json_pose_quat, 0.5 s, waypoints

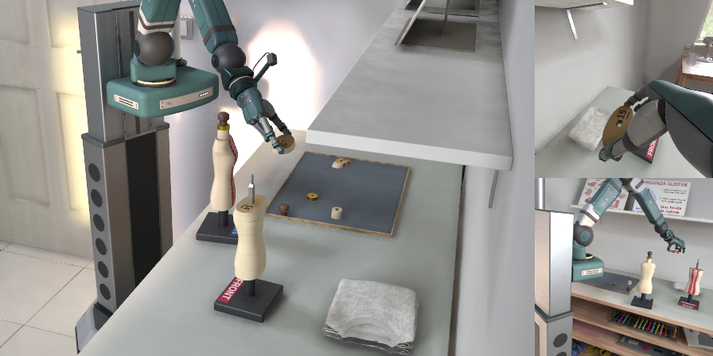R 687 -151 338, 58 36 -73, 51 -86 -1, 58, tips 15 -3 125, 15 96 126, 6 45 63. Base. Camera 1542 -1178 861, -60 68 -42, 74 67 3
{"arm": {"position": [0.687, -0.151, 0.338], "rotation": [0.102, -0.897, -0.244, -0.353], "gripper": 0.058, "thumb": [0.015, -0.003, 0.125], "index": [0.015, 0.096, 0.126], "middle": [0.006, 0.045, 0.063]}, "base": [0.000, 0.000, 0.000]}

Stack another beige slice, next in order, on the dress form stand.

{"arm": {"position": [0.760, -0.314, 0.345], "rotation": [0.069, -0.915, -0.165, -0.363], "gripper": 0.043, "thumb": [0.016, 0.003, 0.126], "index": [0.015, 0.090, 0.127], "middle": [0.006, 0.045, 0.064]}}
